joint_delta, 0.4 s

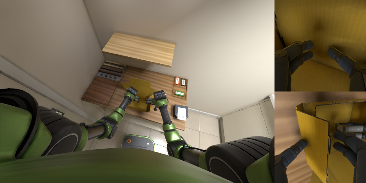R joints -19 -2 97 -12 -93 -65, 460 -59 122, 17 48 -86, 4 87 49, 50, tips 0 -34 146, 12 33 147, -12 32 147. L joints -16 8 69 -20 -73 -74, 510 80 28, 9 -39 -92, 17 91 -37, 26, tips 0 23 146, 12 -20 146, -12 -21 147. Torso joints 843. Base. Head 8 61. Camera 94 8 981, 48 7 -87, 14 -99 0

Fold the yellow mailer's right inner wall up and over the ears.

R439532478499483555498t500502500i500500500m500500500 L503503479507516500517t500517503i500500500m500500500 T499 B500500500
